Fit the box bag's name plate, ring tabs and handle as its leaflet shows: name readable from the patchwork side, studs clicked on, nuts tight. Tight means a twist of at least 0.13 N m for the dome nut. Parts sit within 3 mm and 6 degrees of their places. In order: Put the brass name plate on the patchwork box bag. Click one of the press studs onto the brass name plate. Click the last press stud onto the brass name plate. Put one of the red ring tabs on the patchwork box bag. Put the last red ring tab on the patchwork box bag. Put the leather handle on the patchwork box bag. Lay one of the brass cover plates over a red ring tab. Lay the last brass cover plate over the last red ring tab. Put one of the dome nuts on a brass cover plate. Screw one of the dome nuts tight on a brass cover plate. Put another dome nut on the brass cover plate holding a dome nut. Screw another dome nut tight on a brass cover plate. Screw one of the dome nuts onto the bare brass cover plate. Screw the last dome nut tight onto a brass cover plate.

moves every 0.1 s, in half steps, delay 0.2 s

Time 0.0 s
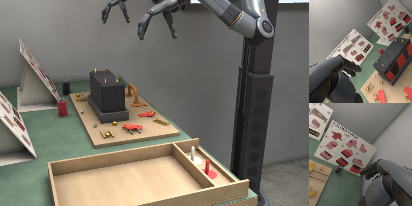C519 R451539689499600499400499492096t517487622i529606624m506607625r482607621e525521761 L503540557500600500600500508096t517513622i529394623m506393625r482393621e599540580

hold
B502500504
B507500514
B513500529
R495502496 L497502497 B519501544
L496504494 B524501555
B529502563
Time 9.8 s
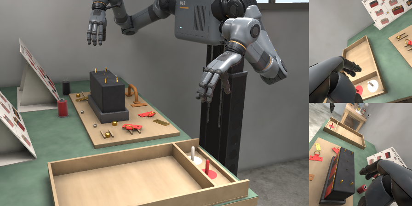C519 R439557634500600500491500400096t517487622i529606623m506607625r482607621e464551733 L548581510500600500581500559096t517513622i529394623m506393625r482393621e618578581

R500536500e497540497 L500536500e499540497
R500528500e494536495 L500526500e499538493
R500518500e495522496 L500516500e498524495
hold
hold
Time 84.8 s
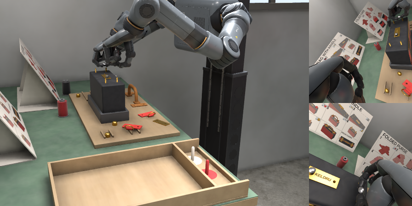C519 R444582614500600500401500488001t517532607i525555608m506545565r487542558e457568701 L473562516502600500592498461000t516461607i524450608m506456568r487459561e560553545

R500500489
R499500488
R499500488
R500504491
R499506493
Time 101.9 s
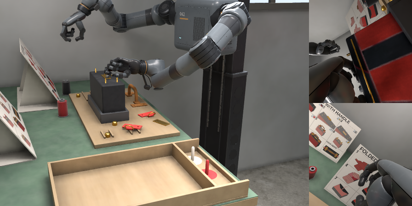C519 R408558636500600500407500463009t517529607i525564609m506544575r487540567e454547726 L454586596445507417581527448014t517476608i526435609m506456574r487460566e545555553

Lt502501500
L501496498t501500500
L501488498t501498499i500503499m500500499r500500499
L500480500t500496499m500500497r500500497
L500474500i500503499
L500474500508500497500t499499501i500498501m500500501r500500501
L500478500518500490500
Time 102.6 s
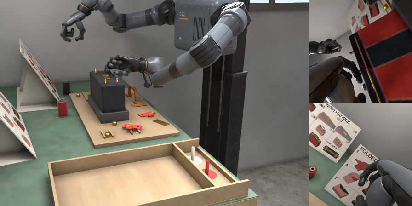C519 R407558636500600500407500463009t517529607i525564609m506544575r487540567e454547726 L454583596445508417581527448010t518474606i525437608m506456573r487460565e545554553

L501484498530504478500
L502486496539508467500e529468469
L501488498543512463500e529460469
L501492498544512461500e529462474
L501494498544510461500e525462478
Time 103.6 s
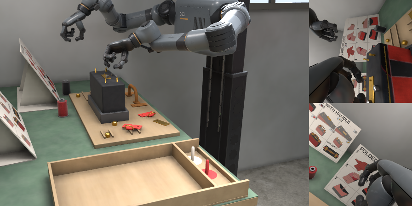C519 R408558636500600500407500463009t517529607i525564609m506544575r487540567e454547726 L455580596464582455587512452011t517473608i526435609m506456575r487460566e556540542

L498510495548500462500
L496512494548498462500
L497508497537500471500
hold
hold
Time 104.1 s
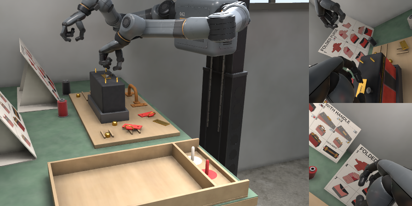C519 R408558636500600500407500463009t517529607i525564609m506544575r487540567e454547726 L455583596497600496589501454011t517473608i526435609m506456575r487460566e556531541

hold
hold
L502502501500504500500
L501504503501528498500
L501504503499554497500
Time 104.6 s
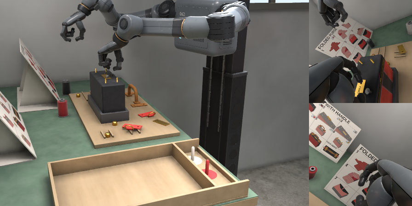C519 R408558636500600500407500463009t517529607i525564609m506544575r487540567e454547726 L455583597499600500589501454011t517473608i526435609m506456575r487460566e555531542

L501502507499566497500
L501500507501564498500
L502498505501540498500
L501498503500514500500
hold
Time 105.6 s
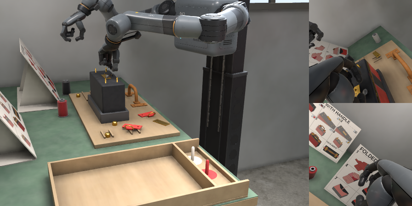C519 R408558636500600500407500463009t517529607i525564609m506544575r487540567e454547726 L456584598501600500554500416011t517473608i526435609m506456575r487460566e549533545

L500510500
L500512500
L500512500
L500510500
L500510500
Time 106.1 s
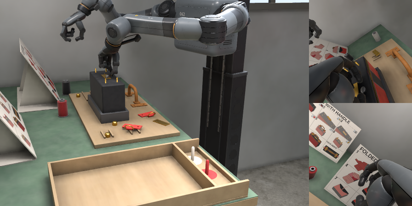C519 R408558636500600500407500463009t517529607i525564609m506544575r487540567e454547726 L455587598501600500555499417011t517473608i526435609m506456575r487460566e549534545

L500512500
L500510500
L500510500e497498501
L502510501
L500500500
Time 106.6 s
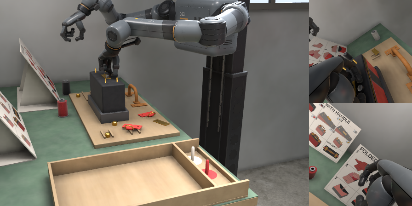C519 R408558636500600500407500463009t517529607i525564609m506544575r487540567e454547726 L455590598501600500555500417011t517473607i526435609m506456575r487460566e549536545

hold
L500500500i500499500
Li500499500
hold
Lt501500500
hold
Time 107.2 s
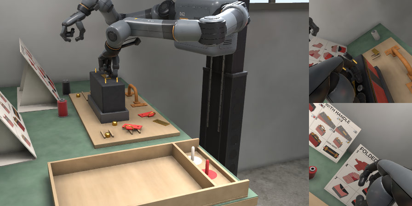C519 R407558636500600500407500463009t517529607i525564609m506544575r487540567e454547726 L455589598501600500555500417011t517473607i526434609m506456575r487460566e549535545

hold
Lt500497500i500503500
Lt500495500i500505500
hold
Li500505500
Li500505500
Lt500499500
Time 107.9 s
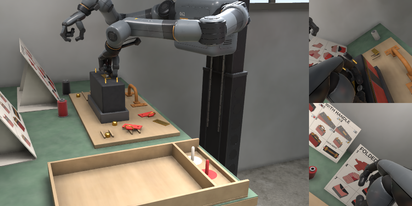C519 R408558636500600500407500463009t517529607i525564609m506544575r487540567e454547726 L455590598501600500555500417005t518469607i525439609m506456575r487460566e549535545

Lt500498500i500505500
Lt500500499i500501499
L501502498t500498498i500502498m500500497r500500498
Lr500500497
Lt501496499i500504499m500500497
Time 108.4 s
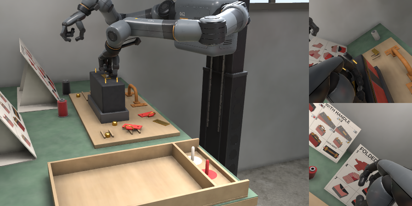C519 R408558636500600500407500463009t517529607i525564609m506544575r487540567e454547726 L455589598501600500555500417002t517469607i525443609m506456575r487460566e549535545

Lm500500497r500500497
Lm500500497r500500497
Lm500500497
Lm500500497r500500497
L500498500t500497499m500500497r500499498
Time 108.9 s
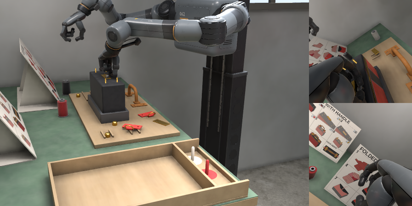C519 R408558636500600500407500463009t517529607i525564609m506544575r487540567e454547726 L455590598501600500555500417001t518468607i525443609m506456569r487460562e549535545

L500494500
L497484501
L489466504m500500499r500499499
L479458508
L462474511
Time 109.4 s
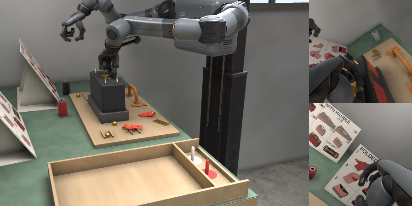C519 R407558636500600500407500463009t517529607i525564609m506544575r487540567e454547726 L455587598501600500555499417001t517468607i525444609m506456566r487459559e549534545

L457494513
L473502507
hold
L501500498
hold
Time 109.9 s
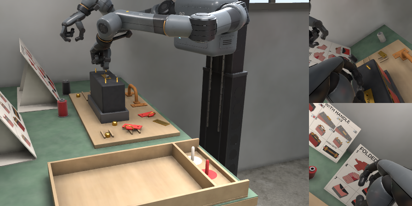C519 R407558636500600500407500463009t517529607i525564609m506544575r487540567e454547726 L447583600501600500555499416001t517468607i525444609m506456566r487458558e541533550

L501504498
L501516498499500502500
L502526496
L502518496
hold
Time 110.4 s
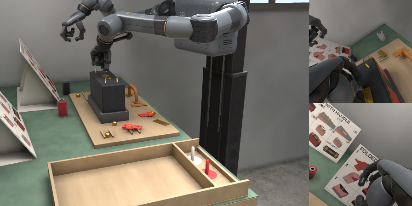C519 R407558636500600500407500463009t517529607i525564609m506544575r487540567e454547726 L447585600500600500555500417001t517468607i525444609m506456566r487458558e542534549

hold
L502498501
hold
L500502500
L499504502
L499504502
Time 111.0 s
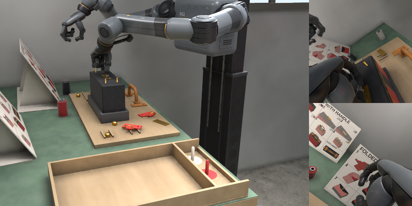C519 R407558636500600500407500463009t517529607i525564609m506544575r487540567e454547726 L447586599500600500555500417001t517468607i525444609m506456566r487458558e542535549

L500504500
L500504500
hold
L500502500
L500504500
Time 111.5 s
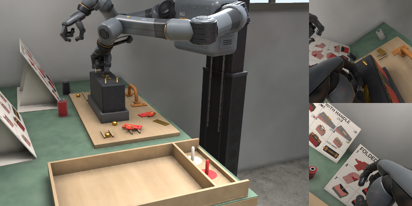C519 R407558636500600500407500463009t517529607i525564609m506544575r487540567e454547726 L447588599500600500555500417001t517468607i525444609m506456566r487458558e542535549

hold
L500502500
L500504500
hold
L500500500t502497500i500504498
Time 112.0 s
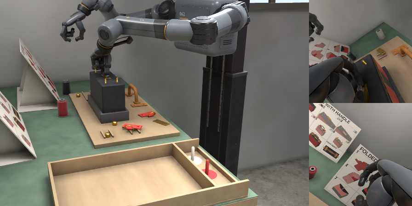C519 R407558636500600500407500463009t517529607i525564609m506544575r487540567e454547726 L447588599500600500555500417001t517468607i525444609m506456566r487458558e542536550

hold
hold
hold
hold
hold
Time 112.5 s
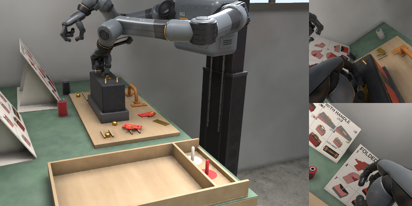C519 R408558636500600500407500463009t517529607i525564609m506544575r487540567e454547726 L447589599500600500555500417002t518468608i525444609m506456566r487458558e542536550

Li500503498
L502500501t500499499i500501499
Lt500501500i500499500
hold
Lt500502500i500498500
Lt500503500i500498500
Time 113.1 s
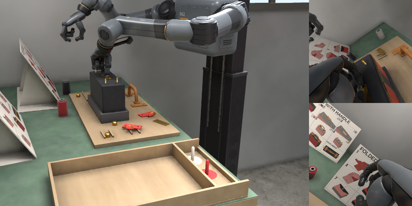C519 R407558636500600500407500463009t517529607i525564609m506544575r487540567e454547726 L447588599500600500555500417002t517469608i525443609m506456566r487458558e542536549

Li500498500
Lt500501500i500497500m500500502r500501502
Lt500498500i500497500m500500505r500501505
L500494500m500500506r500501506
L500488500m500500506r500501505
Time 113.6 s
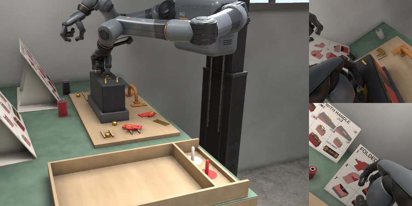C519 R407558636500600500407500463009t517529607i525564609m506544575r487540567e454547726 L447589599500600500555500417007t517472608i525440609m506456566r487458559e542536549

L500482500m500500505r500500504
L501480498t500499500i500501500
L503486499t500495500i500505500
L503494499r500500501
Li500505500
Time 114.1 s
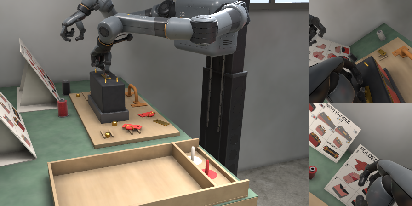C519 R407558636500600500407500463009t517529607i525564609m506544575r487540567e454547726 L447585599500600500555500417006t517469608i525438609m506456574r487460566e542535549

Lt500497500i500505500
Li500505500
Lt500497500i500505500
Lt500496500i500504500
Lt500496500
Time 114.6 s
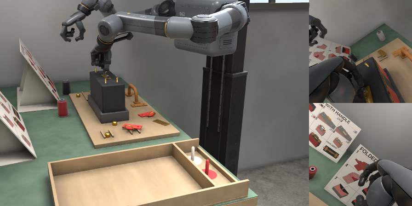C519 R407558636500600500407500463009t517529607i525564609m506544575r487540567e454547726 L447584599500600500555500417000t518464608i525446609m506456575r487460567e542534549

L500504500t500496500
L500510500t500499499i500502499
L500514500t500498498i500503498m500500498r500500497
L500514500i500504498m500500497
L500516500t501494497i500506496r500500497
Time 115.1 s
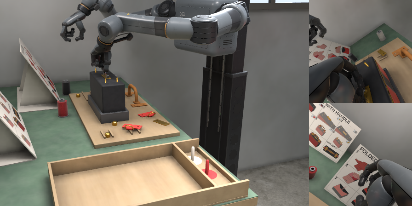C519 R408558636500600500407500463009t517529607i525564609m506544575r487540567e454547726 L447585599500600500555500417000t517460608i524449609m506456575r487460567e542535549

L501520498t501491496i499509495m500500497r500500497
L501520498m500500497r500500497
Lm500500497r500500497
L501518498t502491497m500500497r500500497
Lm500500497
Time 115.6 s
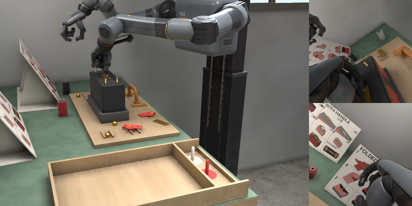C519 R408558636499600500407499463009t517529607i525564609m506544575r487540567e454547726 L447586599499600500555500417000t517461606i524450608m506456570r487459562e542536549

Lm500500497r500499498
L510502493t501495498i500504497m500500499
L524480487t500507502i501490501m500500504r500500503
L550472472t500519501i502478501m500501507r500502506
L579480461t500522501i502480501m500501507r500502507e576484458
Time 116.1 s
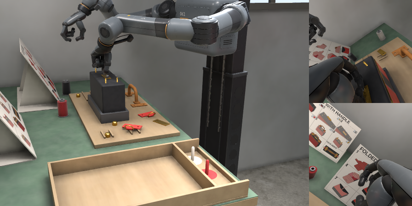C519 R408558636500600500407500463009t517529607i525564609m506544575r487540567e454547726 L448586599500600500555500417000t517460607i524450608m506456566r487459559e543535549

L596496453501500498500i501483500m500500505r500500505e591488458
L599504451502498496500e595488464
L591526454503492493500
L578550459503484488500
L564566465504482486500
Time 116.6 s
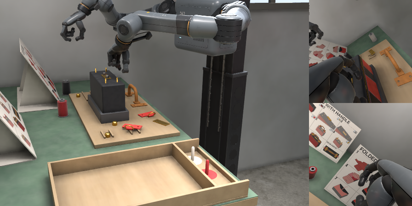C519 R408558636499600500407499463009t517529607i525564609m506544575r487540567e454547726 L469583589500600500556500417024t517482608i526426609m506457575r487460566e563532539

L554578472504482486500
L538576480504486491500
L523566488502492495500
L512544492e504508502
L505518498501500498500
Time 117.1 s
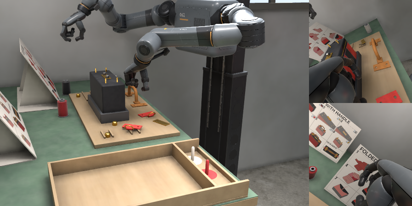C519 R408558636500600500407500463009t517529607i525564609m506544575r487540567e454547726 L486600580510599505568497426025t517482608i527425609m506456575r487460567e580536536

hold
hold
L509476504
L518462508
L526490512
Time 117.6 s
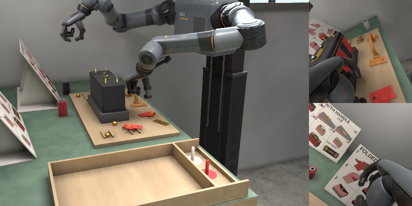C519 R408558636500600500407500463009t517529607i525564609m506544575r487540567e454547726 L488606579512599506568496427025t517482608i527425609m506456575r487460567e580537537

L524530511499498502500
L499558502
L475570493
L473568492
L483556494
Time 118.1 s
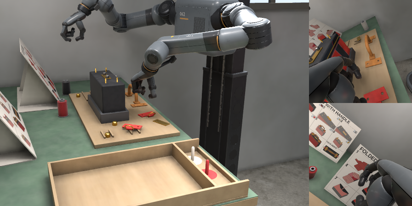C519 R408558636499600500407499463009t517529607i525564609m506544575r487540567e454547726 L492608581511599505569496428025t517482608i527425609m506456575r487460567e584537537

L495532498
hold
hold
hold
hold
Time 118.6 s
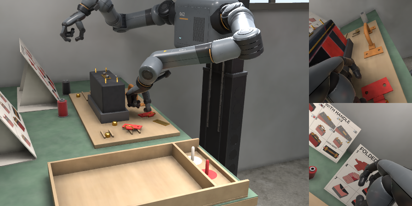C519 R408558636500600500407500463009t517529607i525564609m506544575r487540567e454547726 L487620580511599505569496428025t517482608i527425609m506456575r487460567e579544538

L498504499498500499500
L498508499
L500510500
L500510500
L500510500
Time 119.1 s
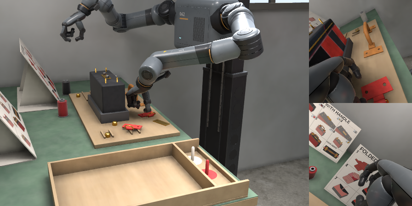C519 R407558636500600500407500463009t517529607i525564609m506544575r487540567e454547726 L487621580511599504569496428025t517482608i527425609m506456575r487460567e578545538

L500512500
L500512500
L500510500e496498500
L500510500
L500510500
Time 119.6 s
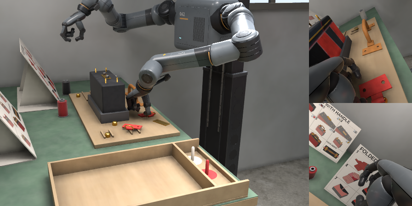C519 R407558636500600500407500463009t517529607i525564609m506544575r487540567e454547726 L487624580511599504569496428025t517482608i527425609m506456575r487460567e578546539

L501512503
L501510503
L500508500
L500500500i500499501
L501498498
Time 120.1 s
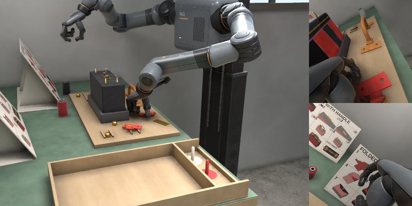C519 R408558636500600500407500463009t517529607i525564609m506544575r487540567e454547726 L487627580511599504569496428025t517482608i527425608m506456575r487460567e577547539

Li500499502
hold
hold
Li500499501
Lt500497500i500503500
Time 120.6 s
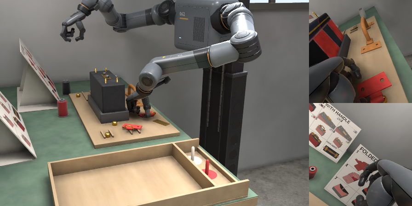C519 R408558636500600500407500463009t517529607i525564609m506544575r487540567e454547726 L487627580511599504569496428025t517482608i527425609m506456575r487460567e577547539

Lt500495500i499505500
hold
L503502499i499505500
Lt500498500i499505500
Li499505500
Li499505500
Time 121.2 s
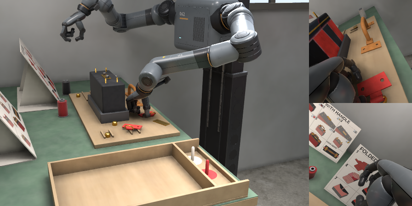C519 R407558636500600500407500463009t517529607i525564609m506544575r487540567e454547726 L487627580511599504569496428018t517478608i526430609m506456575r487460567e577547539

Lt500503500i499505500
Lt501499500i500502499
Lt501496499i500503498m500500498r500500498
Lt501494499m500500497r500500497
Lt500495499
Li500504499m500500497r500500498
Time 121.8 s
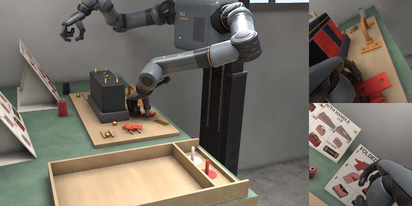C519 R408558636500600500407500463009t517529607i525564609m506544575r487540567e454547726 L487627580511599504569495428015t517477608i526435609m506456575r487460566e577547539

Lt500497499
Lr500500499
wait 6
L499496502
L499486502
L501464503
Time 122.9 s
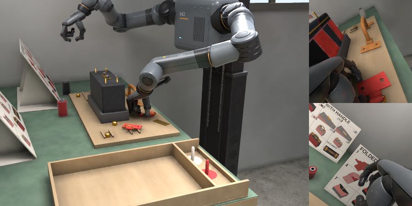C519 R408558636500600500407500463009t517529607i525564609m506544575r487540567e454547726 L487627580511599504569495428014t517476608i526434609m506456570r487460563e577546539

L505444502500502500500t501495498i500507498m500500499r500499499
L514420504500504500500
L519400506500506500500t501494498i500508497m500500498r500499498
L523392508500510500500
L522390510501510498500t501492497i499509496m500500498r500500498e515444496
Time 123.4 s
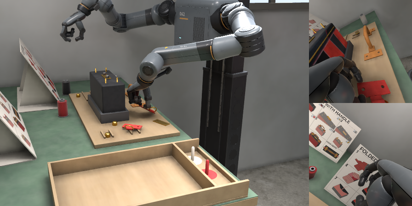C519 R407558636500600500407500463009t517529607i525564609m506544575r487540567e454547726 L489615580511599504568496427014t517476608i526434610m506456570r487459562e580541537

L507390508501510498500e506448496
L488394501501512498500t501491496i499510495m500499498r500500498e486464498
L451418493503512499500e447484500
L415450484503512499500t502490496i499512494m500499498r500499498
L395476479501510498500
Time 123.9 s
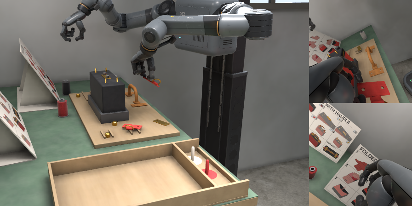C519 R408558636500600500407500463009t517529607i525564609m506544575r487540567e454546726 L491585582511599503561496421014t517475608i526434610m506456567r487459560e584528536

L389492478500510500500t502489496m500500498r500499498
L394500478500508500500
L403502480500506500500e406506538
L420508483e421504539
L438514487e443506533
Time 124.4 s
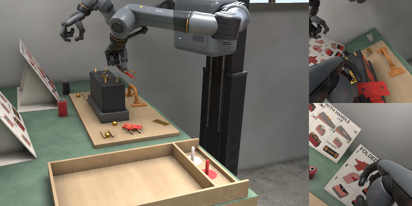C519 R407558636500600500407500463009t517529607i525564609m506544575r487540567e454547726 L464578576512599503553496415014t516475608i526434610m506455565r486457557e556531541

L467512491e469504519
Le491498505
hold
L503498499499500502500
L500500500500500500500
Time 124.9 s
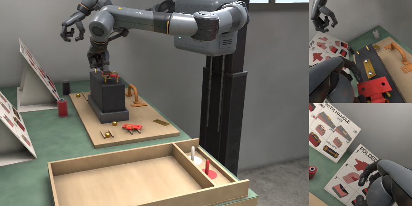C519 R407558636500600500407500463009t517529607i525564609m506544575r487540567e454547726 L451580574512599503552496414014t516475608i526434610m506455564r486457557e543532548

L496502498505500489500
L495502498511500476500
L494502499515498472500
L496502498514498474500
L503502488507500484500
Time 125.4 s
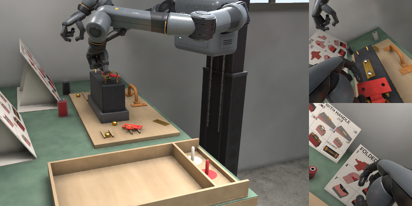C519 R408558636500600500407500463009t517529607i525564609m506544575r487540567e454547726 L451580573520598507551495414014t516475608i526434610m506455564r486457557e538532551

L510504478
L509508480
L506512487
L502508495
hold
